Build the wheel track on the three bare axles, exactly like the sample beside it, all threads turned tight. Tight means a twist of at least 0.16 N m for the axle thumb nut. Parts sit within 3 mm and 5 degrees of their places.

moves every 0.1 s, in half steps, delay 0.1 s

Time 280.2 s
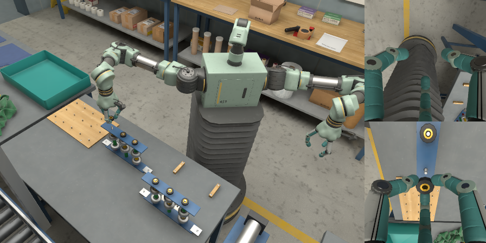C545 R428730479500600500410500456024t500480646i517509646m482510646e432685548 L659727440500600500500500400059t500537646i533481646m467481647e707680489

hold
hold
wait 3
R501500502
hold
hold
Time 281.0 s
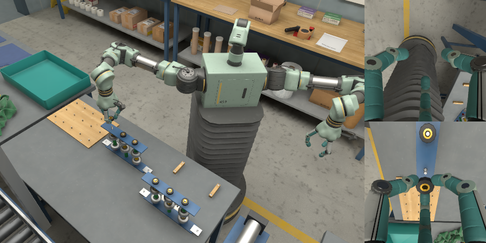C545 R427730479500600500410500456024t500480646i517509646m482510646e432685548 L659727440500600500500500400059t500537646i533481646m467481647e707680489

Rt500509496i491494496m510495496
hold
R499506503
R499526503
R499542503
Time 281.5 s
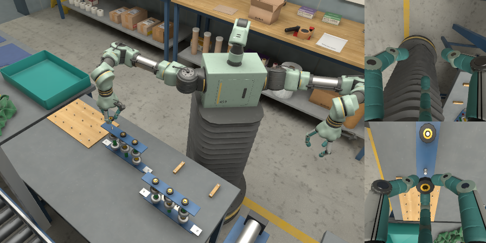C545 R427731479500600500410500456024t500480646i518509646m482510646e432685548 L659727440500600500500500400059t500537646i533481646m467481647e707680489

R499548503
R499542503e499522503
R499532503e498520496
R501524502
R501522502i490495496m509493496
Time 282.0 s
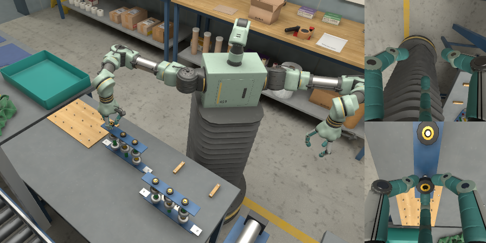C545 R427741479500600500410500456024t500480646i518509646m482510646e432690549 L659727440500600500500500400059t500537646i533481646m467481647e707680489

R501516502
R501508502
hold
hold
R501498502500546500500t500509496i489493495m512493494e497512495
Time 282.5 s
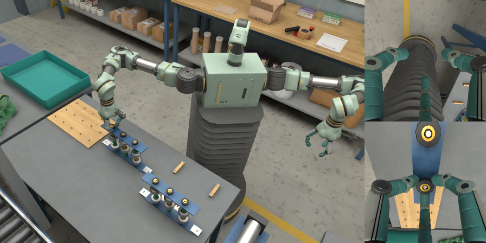C545 R427744479500600500410500456024t500480646i517510646m482510646e432691549 L659727440500600500500500400059t500537646i533481646m467481647e707680489

R501498502500594500500t500510496i488493494m513493494e496528495
R501498502500632500500
R502498504500638500500e497542490
R502498504500640500500m512492494
R502498504500640500500e498544492
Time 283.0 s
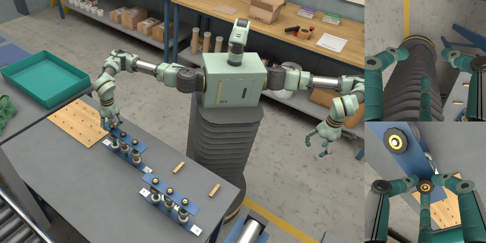C545 R427744479500600500402500521024t500480646i518509646m483510646e431697548 L659727440500600500500500400059t500537646i533481646m467481647e707680489

R502498504500640500500
R502496504500638500500e498542487
R504496503500636500500
R503498501500634500500
R503498501500632500500e498508492
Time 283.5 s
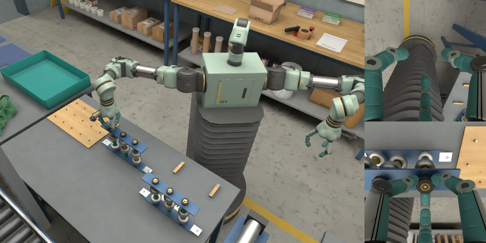C545 R427744479500600500471500596024t500480646i518509646m483510646e431706546 L659727440500600500500500400059t500537646i533481646m467481647e707680489

R504498503500632500500e499498498
R504496503500632500500
R502498504500632500500i486495493m511491494e499496498
R501498502500632500500
R502498504500634500500e499496498
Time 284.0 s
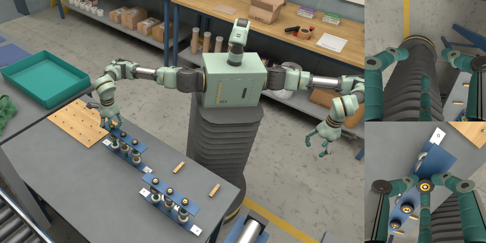C545 R427744479500600500566500575024t500480646i518509646m483510646e431708546 L659727440500600500500500400059t500537646i533481646m467481647e707680489

R503496501500634500500
R504496503500632500500e499496498
R503498501500632500500e498494496
R501498502500632500500
R501498502500634500500e499500498
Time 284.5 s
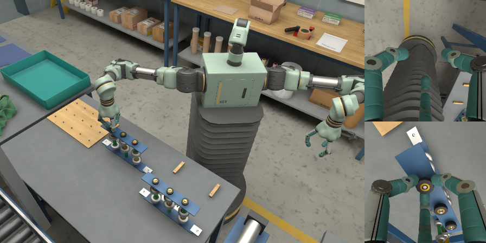C545 R427744479500600500596500473024t500480646i517509646m482509646e431707546 L658727440500600500500500400059t500537646i533481646m467481647e707680489

R501496502500634500500t500511495i488494494m512493494e499500498
R501496502500632500500e499494503
R502498504500632500500e499496498
R502498504500634500500t500507497i492496497m508495496e499500498
R503496501500636500500t500501499i498499499m502498499
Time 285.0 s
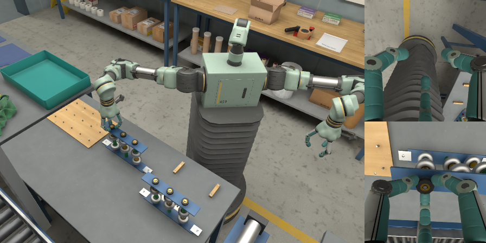C545 R427744479500600500537500407024t500480646i517509646m482510646e431707546 L659727440500600500500500400059t500537646i533481646m467481647e707680489

R503498501500624500500t500499500i501500500m499500500
R501498502500582500500t500497500i502501500m498500500
Rt500497500i503502500m497501500
Rt500497500
hold
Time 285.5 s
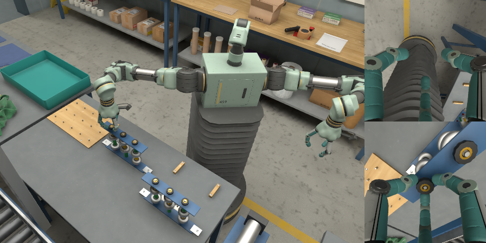C545 R427744479500600501461501408029t500477646i519510646m480511647e431710545 L659727440500600500500500400059t500537646i533481646m467481647e707680489

Ri501501500m499501500
R501496502498486501500t500499500i501501500m499501500
R502496504498444501500i501501500e501462511
R502496504500398500500i501501500
R502498504500370500500m500501500
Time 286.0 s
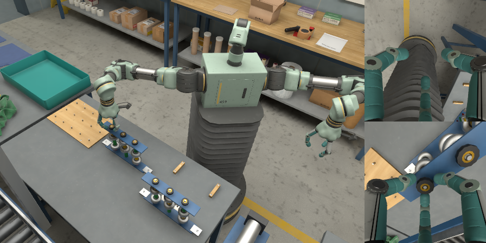C545 R427744479500600500479500402034t500475646i522512646m478512647e431708545 L659727440500600500500500400059t500537646i533481646m467481647e707680489

R503498501500362500500
R503498501500362500500
R501496502500360500500e500460504
R501498502500360500500
R501498502499362498500
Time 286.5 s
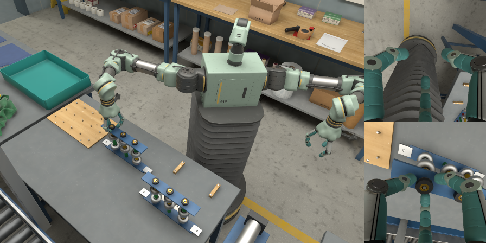C545 R427744479500600500575500434035t500475646i522513646m478513647e431696548 L659727440500600500500500400059t500537646i533481646m467481647e707680489

R501498502500362500500e503464505
R501496502500362500500
R501496502500360500500e503466501
R501498502500360500500
R499498503500360500500e504466498
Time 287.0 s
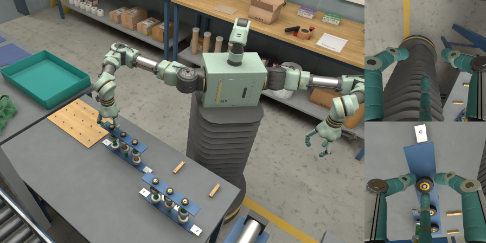C545 R427744479500600500594500534035t500475646i522513646m478513647e432687549 L659727440500600500500500400059t500537646i533481646m467481647e707680489

R499496503500362500500
R501496502500362500500e504470498
R502498504500362500500
R501498502499360498500e504474498
R501498502500360500500
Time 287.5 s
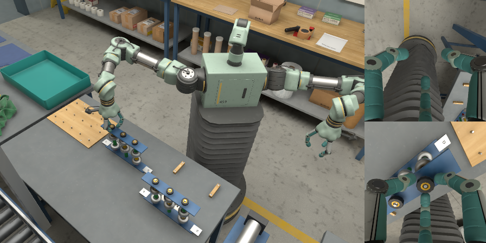C545 R427744479500600500515500599035t500475646i522513646m478513647e433680549 L659727440500600500500500400059t500537646i533481646m467481647e707680489

R501498502500360500500e504474498
R502498504500360500500
R501498502500360500500e505476496
R501496502500362500500t500504500i496498500m504497500
R501498502500362500500e504478494
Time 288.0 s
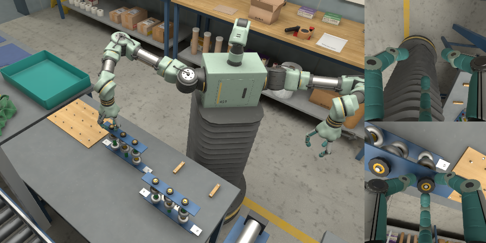C545 R427744479499600500420499560035t500475646i522513646m478513647e434673548 L659727440500600500500500400059t500537646i533481646m467481647e707680489

R501498502499362498500m504497500
R501498502499360498500t500504500i499499500m505497500e504480494
R501498502500388500500t500504501i501500500m501500500
R501496502500476500500
R501496502500568500500t500501499i497498499m505499498e496514500
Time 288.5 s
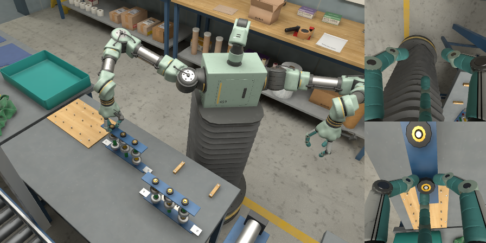C545 R427744479500600500405500467027t500480647i520512647m480510648e435668547 L659727440500600500500500400059t500537646i533481646m467481647e707680489

R499498503500628500500t500504497i492495496m511495495
R499498503500644500500t500508495i487492494m515490492e493528503
R501498502500646500500t500510495i486493493m515489492
R501498502500646500500e493530503
R501498502500646500500i486495494m513490493
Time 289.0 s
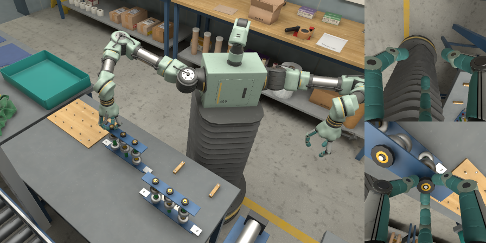C545 R427744479500600500418500557024t500481646i519509646m483510646e435672548 L659727440500600500500500400059t500537646i533481646m467481647e707680489

R501496502500646500500e494534505
R502496504501646502500
R502498504501646502500e494534501
R502498504500646500500
R502496504500646500500e494536501
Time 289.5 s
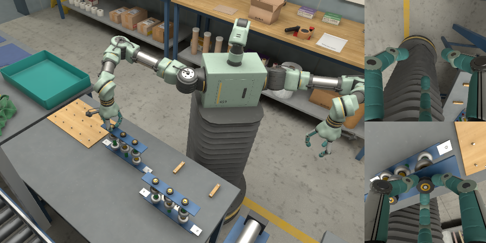C545 R427744479500600500527500596024t500480646i518510646m482509646e433680549 L659727440500600500500500400059t500537646i533481646m467481647e707680489

R502496504500646500500
R504496503500646500500e494540496
R504498503500646500500
R504498503500646500500t500511495i488495495m513491493
R504496503500646500500e495538494
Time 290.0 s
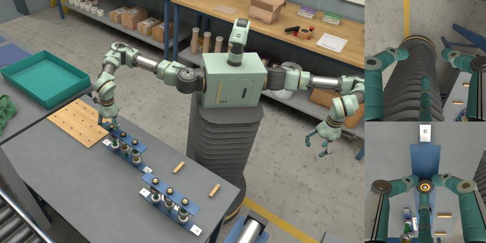C545 R427744479500600500596500529024t500480646i518509646m482508646e432687550 L659727440500600500500500400059t500537646i533481646m467481647e707680489

R504496503500646500500
R503496501500646500500
R504498503500646500500e496540491 Le498500496
R502498504500646500500
R502496504500646500500e497546488
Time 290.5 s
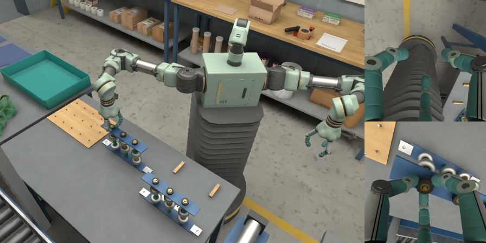C545 R427744479500600500567500426024t500480646i517510646m481508647e432695549 L659727440500600500500500400059t500537646i533481646m467481647e707680489

R501496502500646500500t500512495i490494495
R503496501500646500500t500507497i494496497m510494496
R501496502500646500500t500502499i498499499m502498499e498542486
R502498504500630500500t500499500i501500500m499500500
R501498502500586500500t500497500i502501500m498501500
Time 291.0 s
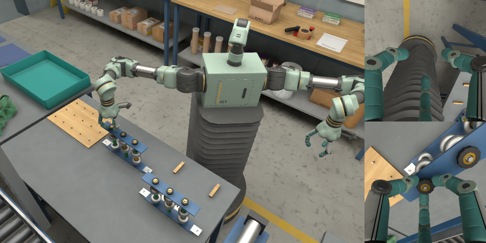C545 R427744479500600500454500411026t500479646i518511646m480509647e431707546 L659727440500600500500500400059t500537646i533481646m467481647e707681489

Rt500496500i502502500m497501500
R501496502
Ri501501500
Ri502501500m499502499
R501498502500486500500t500499500
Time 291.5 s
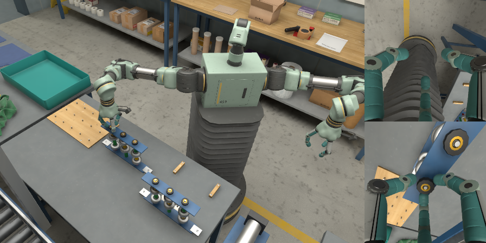C545 R427744479500600500440500420033t500476646i520512646m477510647e431708546 L659727440500600500500500400059t500537646i533481646m467481647e707681489

R501498502500444500500m500502500
R501498502500402500500i501500500m500502500
R501498502500374500500e500468509
R502498504499366498500t500499501
R501498502499364498500
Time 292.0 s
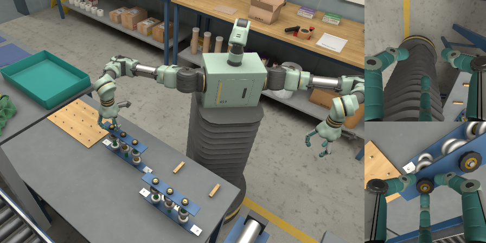C545 R427744479500600500493500400035t500475646i522513646m477513646e431703547 L659727440500600500500500400059t500537646i533481646m467481647e707681489

R501498502500364500500e501464506
R503498501498364501500i501500501
R503498501500364500500
R502498504500364500500e503462505
R501496502500364500500
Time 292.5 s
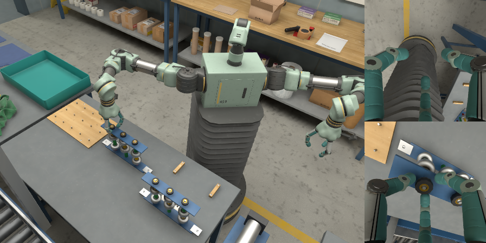C545 R427744479500600500589500454036t500474647i523513647m477513646e432693549 L659727440500600500500500400059t500537646i533481646m467481647e707680489

R501496502500364500500
R501498502500364500500e503464501
R499498503500364500500
R499498503499364498500e504472503
R499496503500364500500
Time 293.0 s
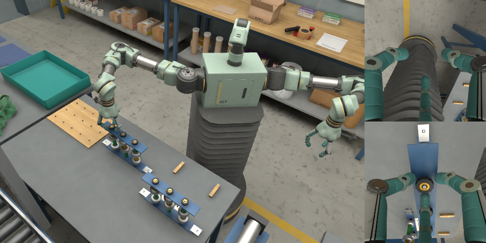C545 R427744479500600500589500545036t500474647i523513647m477513646e432687549 L659727440500600500500500400059t500537646i533481646m467481647e707681489

R501496502500364500500
R504498503500364500500e504470498
R502498504500364500500
R501498502497364499500
R501498502499364498500e504472494
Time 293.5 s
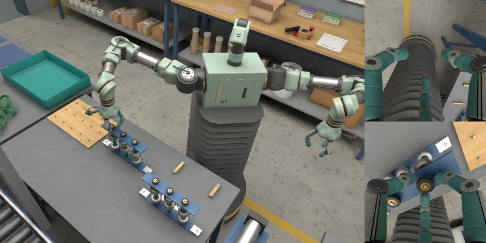C545 R427744479500600501506499600036t500474647i523513647m477513646e433679549 L659727440500600500500500400059t500537646i533481646m467481647e707680489

R501498502500364500500
R501498502500364500500e503476492
R501496502500364500500
R501496502500364500500t500506500i495497500m504498500e503482496
R499496503500364500500
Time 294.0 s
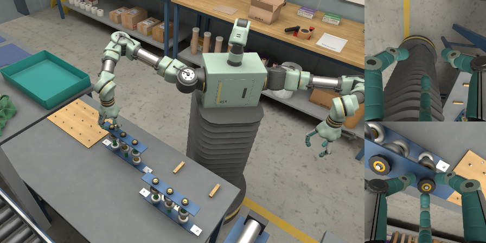C545 R427744479500600500417500555036t500474647i523513647m477513646e434673548 L659727440500600500500500400059t500537646i533481646m467481647e707681489

R499498503500364500500t500506499i495497499m504498500
R499498503499364498500t500506499i499499499m504498500e504478494
R501498502499394498500t500501500m504498500
R502498504500480500500t500501499i497498499m502499499
R501498502500570500500t500505498i491495497m507497497e496512502
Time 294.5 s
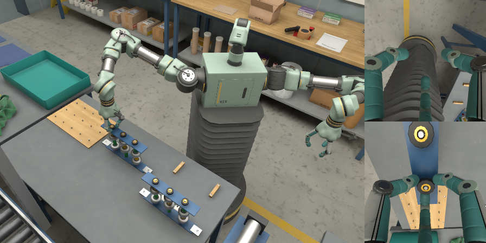C545 R427744479500600500407500464027t500480647i519511647m481510647e435668547 L659727440500600500500500400059t500537646i533481646m467481647e707680489

R501498502500626500500t500508496i488493495m510495495
R501498502500644500500i488495495e494528505
R502498504500646500500m509493495
R502498504500646500500t500508497i487495495m510493495e495530507
R502498504500646500500t500509496i485494493m511492494
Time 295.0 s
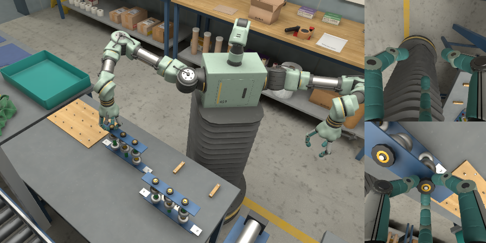C545 R427744479500600500416500554024t500481646i519509646m482511646e434672548 L659727440500600500500500400059t500537646i533481646m467481647e707680489

R502498504500646500500t500510496i484494493m512492494e494530501
R502498504500646500500
R504496503500646500500e494534501
R504496503500646500500
R504498503500646500500e494536501
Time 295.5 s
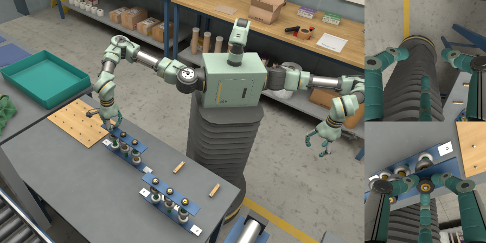C545 R427744479500600500512500599024t500481646i518509646m483510646e434678549 L659727440500600500500500400059t500537646i533481646m467481647e707680489

R504498503500646500500
R504498505500646500500e494538496
R504496503502646499500
R504496503502646499500i485496493m511492494e493540495
R504498503500646500500
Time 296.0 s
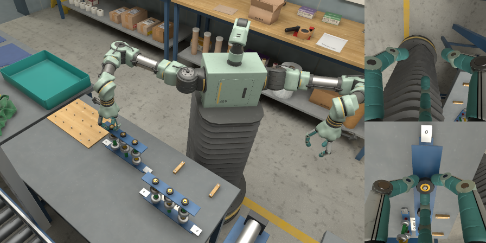C545 R427745479500600500595500532024t500480646i518509646m482510646e432686550 L659727440500600500500500400059t500537646i533481646m467481647e707680489

R505498502500646500500e495542494
R505496502500646500500
R503496501500646500500e497544493 Le498500496
R503496501500646500500i487495494m513494494
R503496501500646500500
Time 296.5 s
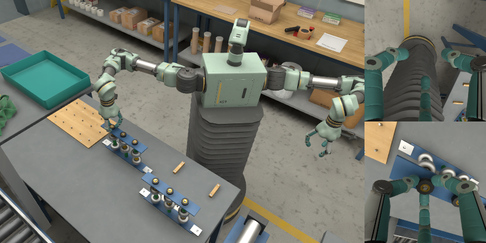C545 R427745480500600500570500428024t500481646i517510646m481509646e432694549 L659727440500600500500500400059t500537646i533481646m467481647e707681489

R503496501500646500500e497544488
R503496501498646501500t500507497i492496496m509496496
R503496501498646501500t500501499i498499499m502499499
R503496501500630500500t500499500i501501500m499500500
R501496502500586500500t500497500i502501500m498500500
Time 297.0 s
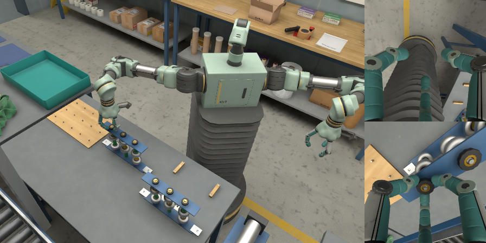C545 R427745479500600500466500406025t500480646i518510646m481510646e431704547 L659727440500600500500500400059t500537646i533481646m467481647e707681489

Rt500496500i502502500m497501500
R502498504i503502500
Rt500498500m498501500
Rt500498500m500501500
R501498502500486500500i501501500m500501500
